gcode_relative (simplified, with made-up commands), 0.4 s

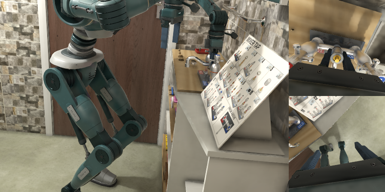R 397 -125 968, 0 0 -100, 0 -100 0, 110. L 511 163 833, 3 0 -100, 36 -93 1, 34. Base. Camera 751 -1166 1204, -36 85 -38, 91 41 7

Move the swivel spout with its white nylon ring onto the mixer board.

T2 G91 G1 X-0.1 Y0.7 Z41.8 A-0.2 B0.8 C3.9 S22.2
